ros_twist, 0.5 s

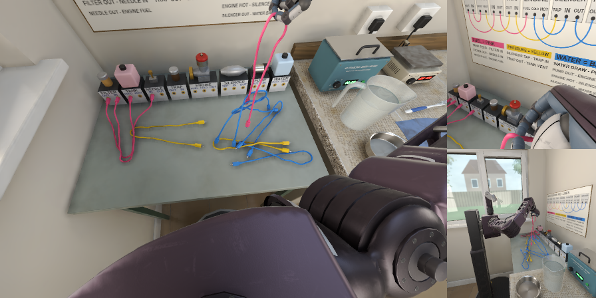R 411 -226 371, 3 61 -79, 100 -6 0, 0, tips 14 29 91, 16 41 91, 6 38 53, -8 36 47, -19 35 43. Base. Head -19 62. Camera 111 -24 521, 44 -15 -88, -33 -94 0

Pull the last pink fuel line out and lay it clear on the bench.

twist: {linear: {x: 0.006, y: 0.011, z: 0.174}, angular: {x: -0.03, y: -0.53, z: 0.00}}
gripper: {position: 0.000}
thumb: {thumb_x: 0.000, thumb_y: 0.000, thumb_z: 0.000}
index: {index_x: 0.000, index_y: 0.000, index_z: 0.000}
middle: {middle_x: 0.000, middle_y: 0.000, middle_z: 0.000}
ring: {ring_x: 0.000, ring_y: 0.000, ring_z: 0.000}
little: {little_x: 0.000, little_y: 0.000, little_z: 0.000}
cmd_vel: {linear: {x: 0.000, y: 0.000}, angular: {z: 0.000}}
head: {pan: 0.00, tilt: 0.00}
